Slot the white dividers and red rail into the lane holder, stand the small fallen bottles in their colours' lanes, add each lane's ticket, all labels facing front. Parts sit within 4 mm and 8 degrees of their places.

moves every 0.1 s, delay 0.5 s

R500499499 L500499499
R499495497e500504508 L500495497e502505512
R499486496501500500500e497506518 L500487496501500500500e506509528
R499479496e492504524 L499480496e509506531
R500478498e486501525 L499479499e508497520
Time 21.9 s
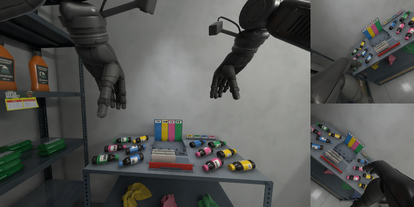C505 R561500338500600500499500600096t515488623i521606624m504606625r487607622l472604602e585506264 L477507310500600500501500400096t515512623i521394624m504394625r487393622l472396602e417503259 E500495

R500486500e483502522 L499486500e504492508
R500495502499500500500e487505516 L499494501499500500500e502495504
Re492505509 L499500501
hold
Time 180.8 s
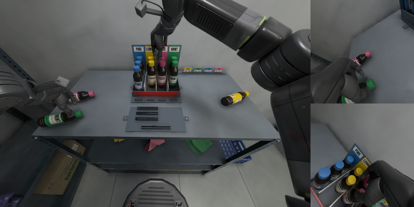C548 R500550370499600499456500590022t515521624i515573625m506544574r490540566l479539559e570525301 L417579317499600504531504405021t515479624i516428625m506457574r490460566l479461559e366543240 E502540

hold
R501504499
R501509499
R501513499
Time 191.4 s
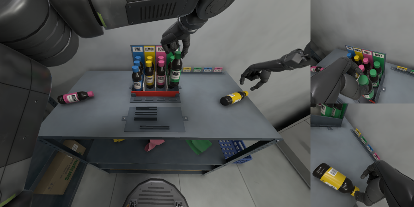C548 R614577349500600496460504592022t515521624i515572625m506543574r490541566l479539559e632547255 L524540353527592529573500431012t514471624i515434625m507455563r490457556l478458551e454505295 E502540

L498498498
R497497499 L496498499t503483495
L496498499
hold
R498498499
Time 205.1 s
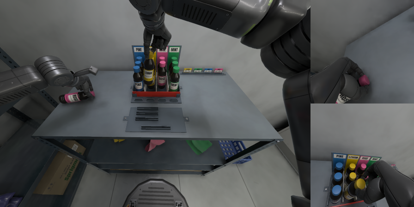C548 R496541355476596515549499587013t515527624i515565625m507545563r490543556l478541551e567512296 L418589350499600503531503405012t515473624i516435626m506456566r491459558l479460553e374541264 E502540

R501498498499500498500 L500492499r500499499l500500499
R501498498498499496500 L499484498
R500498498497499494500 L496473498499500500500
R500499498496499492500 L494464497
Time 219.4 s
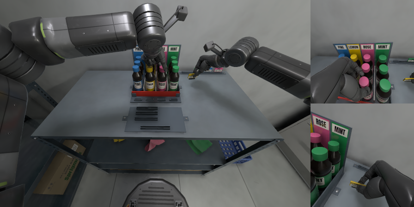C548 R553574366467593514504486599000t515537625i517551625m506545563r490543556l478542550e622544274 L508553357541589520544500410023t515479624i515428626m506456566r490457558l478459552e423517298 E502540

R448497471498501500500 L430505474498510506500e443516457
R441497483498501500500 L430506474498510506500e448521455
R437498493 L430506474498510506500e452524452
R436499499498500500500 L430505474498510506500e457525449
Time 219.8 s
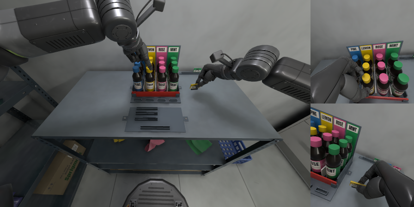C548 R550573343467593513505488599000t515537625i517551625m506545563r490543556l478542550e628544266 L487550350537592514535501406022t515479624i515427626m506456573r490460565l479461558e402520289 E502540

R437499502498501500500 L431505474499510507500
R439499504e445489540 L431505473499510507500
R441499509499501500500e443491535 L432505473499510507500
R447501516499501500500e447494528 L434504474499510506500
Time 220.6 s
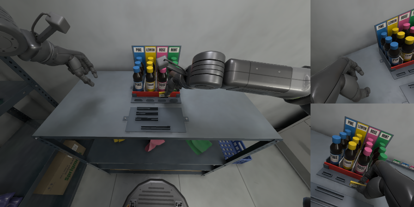C548 R508572334467594510508492599000t515537625i517551625m506545563r490543556l478542550e598536294 L435555330524597503510501401022t515479624i515427626m506457574r490460566l478461559e369538252 E502540

R502511500
R501504499
hold
hold
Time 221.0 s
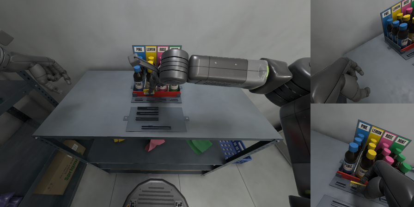C548 R496577342468594509509494599000t515537625i517551625m506545563r490543556l478542550e589539300 L416557323518598500499501400022t515479624i515427626m506457574r490460566l478461559e366544239 E502540

L501498499
hold
hold
R503499499 L503498499
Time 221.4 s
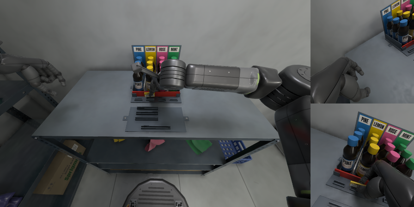C548 R496581342467594509509493599000t515537625i517551625m506545563r490543556l478542550e588541300 L414557322518598500499500400022t515479624i515427626m506457574r490460566l478461559e365545239 E502540

hold
Rt505515495i501495498 L503498499
hold
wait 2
R502499499500502501500
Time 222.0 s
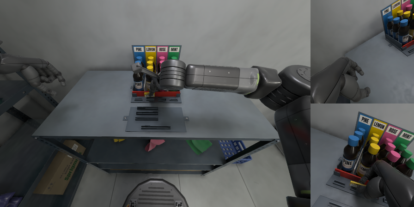C548 R497581342467594509509493599000t515537625i517551625m506545563r490543556l478542550e589541300 L414557322518598500499500400022t515479624i515427626m506457574r490460566l478461559e366544239 E502540

R502500498499503502500
R502501498499503502500
R501501499499502501500
R501501499
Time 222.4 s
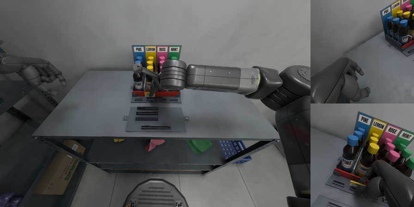C548 R497581342467594509509493599000t516537625i517551625m506545563r490543556l478542550e589541299 L414557322518598500499500400022t515479624i515427626m506457574r490460566l478461559e366544239 E502540

R501502499
R501504499
R501505499
R501506499
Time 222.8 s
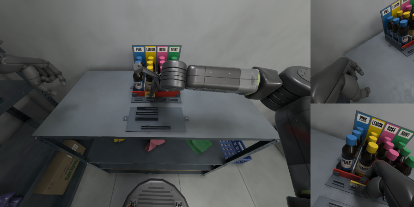C548 R497582342466594509512494599000t516537625i517551625m506545563r490543556l478542550e589542300 L414557322518598500499500400022t515479624i515427626m506457574r490460566l478461559e366544239 E502540

R501505499
hold
R501500499
hold
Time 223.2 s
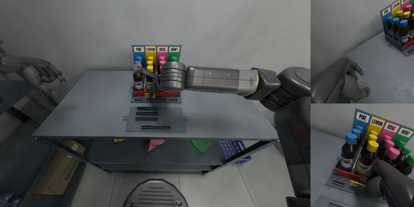C548 R497583342466594509512495599000t516537625i517551625m506545563r490543556l478542550e589543300 L414557322518598500499500400022t515479624i515427626m506457574r490460566l478461559e366544239 E502540

hold
R501499499t501508498i500498499
R501500499t500499500i500501500
hold
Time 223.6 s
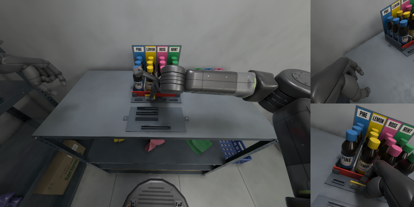C548 R497585342466594509512495599000t516537625i517551625m506545563r490543556l478542550e589544300 L414557322518598500499500400022t515479624i515427626m506457574r490460566l478461559e366544239 E502540

Rt501499500i500502501
R501499499t501499499i500504501
R501496499t501499499i499505501
R501486499t500493499i498515501m500499504r500499504l500499503e499489499
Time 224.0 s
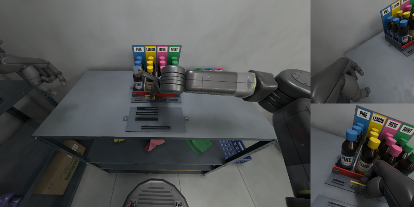C548 R497585342466594509512495599000t515536625i517551625m506545563r490543556l478542550e589544300 L414557322518598500499500400022t515479624i515427626m506457574r490460566l478461559e366544239 E502540

R505476497t499491499i497517499m500499506
R523474489500500497500t499494500i498512499r500498507l501498506 L501498499
R544481480500499494500t499500500i500503499m500500503l500499503
R561489475500499492500t500504500i500498500m500500502r500500504l501498504e548490472
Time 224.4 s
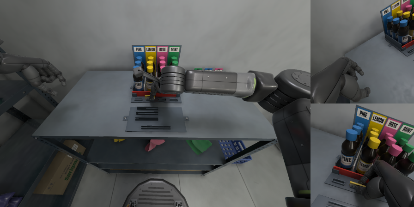C548 R497585342466594509512495599000t516534625i517551626m506545563r490543556l478542550e589544300 L414557322518598500499500400022t515479624i515427626m506457574r490460566l478461559e366544239 E502540

R568495476500498492500t500505500i500497500m500500502r500500502l501499503e552494465
R569498491500498490500m500500502r500500502e548497464
R566499511500498489500m500500502l500500502e538501468
R558500535500498489500m500500502r500500502e523503479
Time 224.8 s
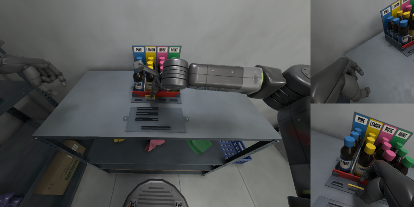C548 R502579340468594509512495599014t515526624i515566625m506544568r490541561l478540555e595539296 L415557322518598500499500400022t515479624i515427626m506457574r490460566l478461559e366544239 E502540

R549501551499499489500m500500502e510501491
R541502562500499490500m500500502
R535501566500499491500m500500502
R532501568501499491500m500500502r500499500
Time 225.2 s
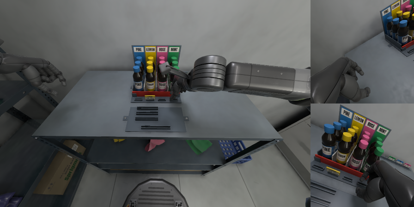C548 R526576334479597509509493599008t515531624i515563625m506544570r490541565l479539558e613537284 L414556322517598500499501400022t515479624i515427626m506457574r490460566l478461559e365544240 E502540

R531500568501499491500e477500520
R531500568502499491500e473500522
R530500567502499492500e468500524
R529501565502499492500e462502526
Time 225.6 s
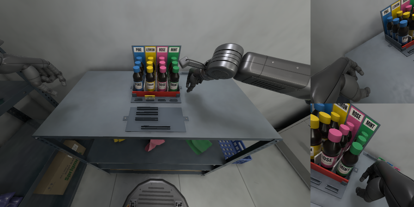C548 R544577353491599508507492599007t515531624i515563625m507543572r490541566l478539559e614538283 L414557322517598500499500400022t515479624i515427626m506457574r490460566l478461559e365544240 E502540

R528501563502499492500
R524500555502499493500
R520500545502500494500
R512500528501500496500
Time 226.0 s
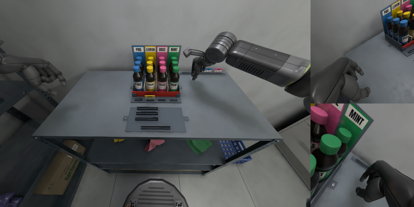C548 R557577379502600508504492600007t515531624i515563625m507543574r490540566l478539559e604538291 L414557322517598500499500400022t515479624i515427626m506457574r490460566l478461559e365544239 E502540

R505499513
hold
hold
hold
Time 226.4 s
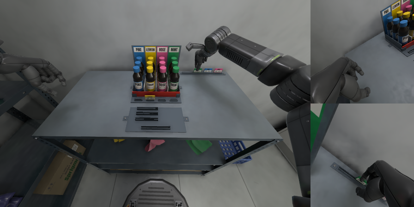C548 R567578401511599509502491600007t515531624i515563625m507543574r490540566l478539559e587540300 L414557322517598500499500400022t515479624i515427626m506457574r490460566l478461559e365544239 E502540

hold
hold
hold
R500499499
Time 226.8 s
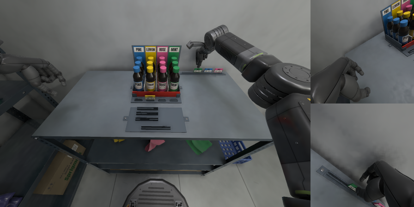C548 R569578406514599509502490600007t515531624i515563625m507543574r490540566l478539559e582541302 L414557322518598500499500400022t515479624i515427626m506457574r490460566l478461559e365544239 E502540

R500499499
hold
hold
hold
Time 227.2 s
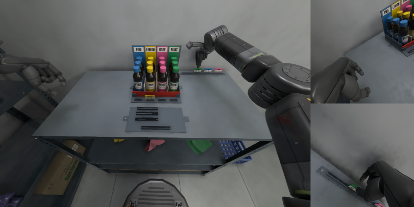C548 R569579406514599510502490600007t515531624i515563625m507543574r490540566l478539559e582541302 L414557322518598500499500400022t515479624i515427626m506457574r490460566l478461559e365544239 E502540

R501504498501499500500t500497500i500502500
R501509497501498500500
R501514497i500502500
R501513498
R501511499
R501508499
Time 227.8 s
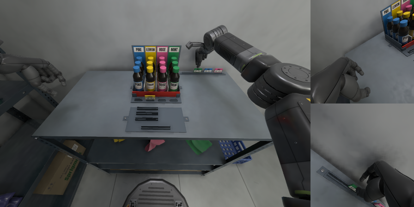C548 R569579406514599510502490599007t515531624i515563625m507543574r490540566l478539559e582541302 L414557322518598500499500400022t515479624i515427626m506457574r490460566l478461559e365544239 E502540

R501504499
hold
hold
hold
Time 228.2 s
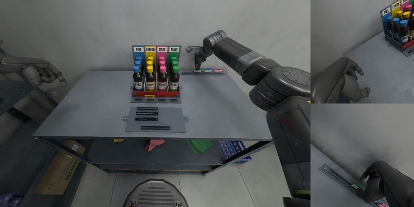C548 R569584406514598511500489599011t515528624i515565625m507543574r490540566l478539559e585544301 L414557322517598500499500400022t515479624i515427626m506457574r490460566l478461559e365544239 E502540

hold
hold
R501499498
hold
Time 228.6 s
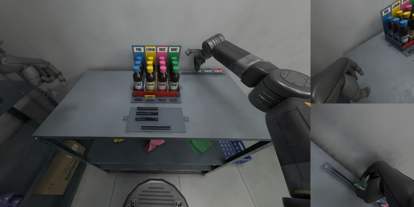C548 R569585406514598511500489599011t515528624i515565625m507543574r490540566l478539559e585544301 L414557322518598500499500400022t515479624i515427626m506457574r490460566l478461559e365544239 E502540

hold
R501498499
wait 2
R501500499t500505500i500496500
hold
Rt500505500i500495500
Rt500504500i500495500
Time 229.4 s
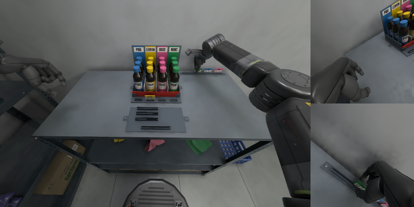C548 R569585406514598511500489599011t515528624i515565625m507543574r490540566l478539559e585544301 L414557322518598500499500400022t515479624i515427626m506457574r490460566l478461559e365544239 E502540

Rt500504500i501495500
Rt500504500i501495500
Rt500504500i501495500
Rt500504500i500495500
Rt500504500i500495500
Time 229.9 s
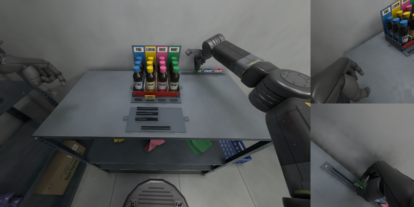C548 R569586406514598511500489599004t515533624i515560625m507543574r490540566l478539559e585545301 L414557322518598500499500400022t515479624i515427626m506457574r490460566l478461559e365544239 E502540

Rt500502499i500497499
Rt500506498i501493497m500500499r500501499l500500499
Rt501511496i502490496m500500497r500500497l501500497
Rt502514495i502492496
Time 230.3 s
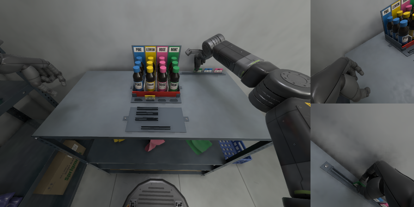C548 R569586406514598511500489599000t515537624i516555626m507543574r490540566l478539559e585545301 L414557322518598500499500400022t515479624i515427626m506457574r490460566l478461559e365544239 E502540

R500497498i501493497m500500497r500500497l501501497
R500492498t501513496i501493497m500500497r500500497l501501497
R501484499i501493497m500500497r500500497
R501477499
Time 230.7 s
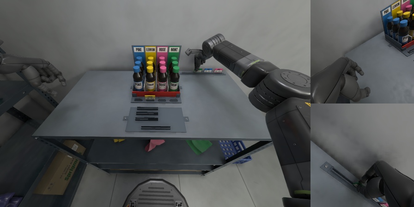C548 R569585406514598511500489599000t515536625i517551625m507543574r490540566l478539559e585545301 L414557322518598500499500400022t515479624i515427626m506457574r490460566l478461559e365544239 E502540

R498476490i501494497m500500497r500500497l500500498
R493481474e526485489
R490487459499501500500e539485481
R486492447499502500500i501494497m500500497r499501498l500501498e542487477
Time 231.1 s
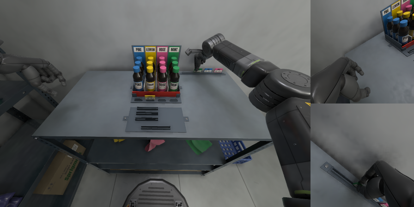C548 R569584406514598510500489599000t515537625i517550625m507544570r490540562l479540555e585544301 L414557322517598500499500400022t515479624i515427626m506457574r490460566l478461559e365544239 E502540

R483495440e539490476
R481496436499502500500
R481497435t503513495i501494497m500501498r500501499l500501499
R481497435498502500500
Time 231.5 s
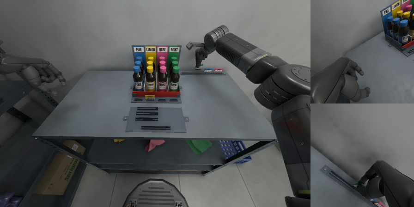C548 R567576401514598511500489599000t514537625i517550625m507544566r491540559l479540553e593538297 L414557322518598500499500400022t515479624i515427626m506457574r490460566l478461559e366544239 E502540

R481497435498502501500e519493483
R481496435498503501500i501494497r500502499e515492485
R481497435e510491488
R479496435499502500500e505491492
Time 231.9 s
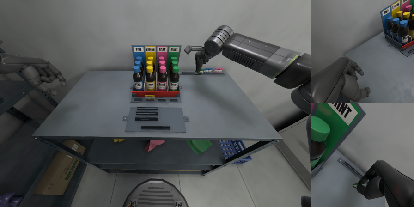C548 R562575382515598510502489599000t514537625i517550625m507544564r490541557l479541551e603536291 L414557322518598500499501400022t515479624i515427626m506457574r490460566l478461559e365544239 E502540

R476497438498502500500e499490498
R465497452498503500500e483489511
R453497469498503500500e466486524
R445498496e450487533
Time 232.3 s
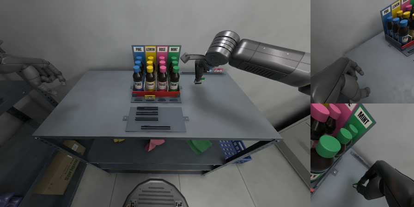C548 R554574356514599509505491599000t515536624i517550625m507545563r490542556l478542551e612533283 L414557322518598500499500400022t515479624i515427626m506457574r490460566l478461559e365544239 E502540

R445500517498502500500e445493533
R456510525e453502528
R469519520e466508520
R485523510
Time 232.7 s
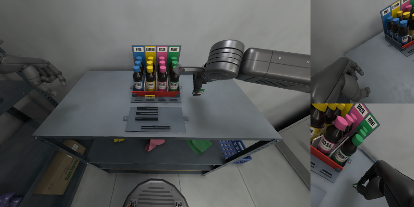C548 R545573337515599507508491599000t515536624i517550625m507545563r490543556l478542551e612530283 L414557322517598500499501400022t515479624i515427626m506457574r490460566l478461559e365544240 E502540

R495520503
R500512500
R501505499
hold
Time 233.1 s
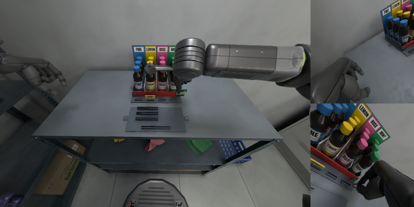C548 R524574340516599505511494599000t515536624i517550625m507545563r490543556l478542551e591528296 L414557322518598500499500400022t515479624i515427626m506457574r490460566l478461559e366544239 E502540

R501499499
hold
R502500499501501501500t503514496i501495498
R503501498503503502500
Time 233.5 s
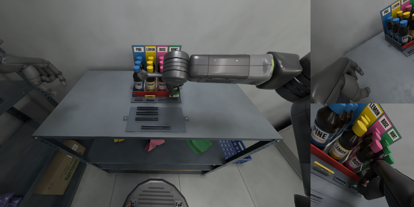C548 R521582342515599505510493599000t515536624i517550625m507545563r490543556l478542551e589531297 L415557322517598500499501400022t515479624i515427626m506457574r490460566l478461559e365544240 E502540

R503502498504503502500
R502502498
R501503498501501500500
R501505499
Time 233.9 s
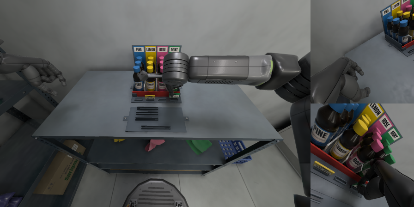C548 R522582342515599505511493599000t515537624i517550625m507545563r490543556l478542551e590531297 L414557322518598500499500400022t515479624i515427626m506457574r490460566l478461559e366544240 E502540

R501506499
R501505499
R501503499
hold
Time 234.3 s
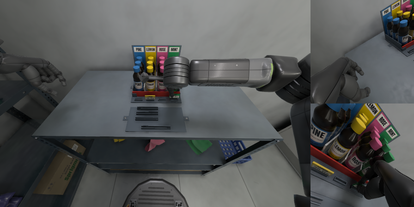C548 R522583342513599508514490599000t515537625i517550625m507545563r490543556l478542551e590532297 L414557322518598500499500400022t515479624i515427626m506457574r490460566l478461559e366544240 E502540

hold
R501501499t502507498i500497499
Rt500499500i500501500
hold
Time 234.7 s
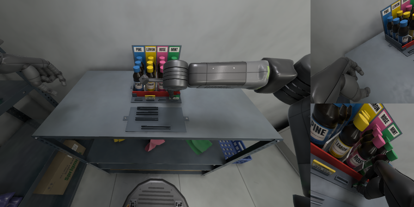C548 R522585342514599508514490598000t515537625i517550625m507545563r490543556l478542551e590533298 L414557322518598500499500400022t515479624i515427626m506457574r490460566l478461559e366544240 E502540

Rt500499500i500502501
Rt500499500i499504501
R501497499t500498499i499505501
R501487499t501493499i498515501m500499504r500499504l500499503
R502473497t501492500i498516500m500499506
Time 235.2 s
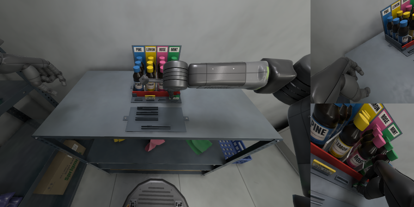C548 R522585342514599508514490598000t515535625i517550625m507545563r490543556l478542551e590533298 L414557322518598500499500400022t515479624i515427626m506457574r490460566l478461559e366544240 E502540

R505458490500499498500t501495500i499510499m500501507r500498507l501498506e503475492
R511452487500498497500t500500501i500502499m500500505l500499503e506472488
R526462504500498495500t500503500m500500502r500500503e516481486
R542482529499498495500t500504500m500500502r500500502l500500502e523497487
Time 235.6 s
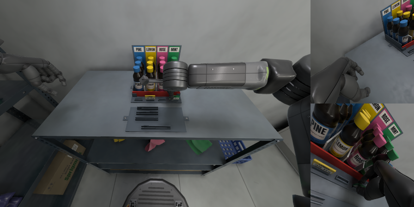C548 R522585342514599508514490599000t514533625i517551626m507545563r490543556l478542551e590533298 L414557322518598500499500400022t515479624i515427626m506457574r490460566l478461559e366544240 E502540

R552500550499498495500m500500502r500500502e524509490
R553506556499498495500e519513493
R551509557500498495500m499500502r500500502l500500502e514514496
R550509556500497495500m499500502r500499501e509512498
